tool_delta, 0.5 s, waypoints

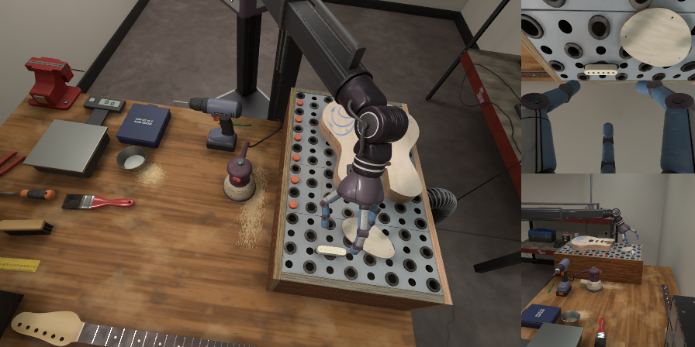R 239 564 200, -5 83 -56, 81 -29 -50, 90, tips 0 -53 147, 46 26 146, -46 26 147. Camera 855, 6 85 52, 100 -7 0

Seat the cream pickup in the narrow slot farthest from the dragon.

R465504521501501500501t500500500i500500500m500500500
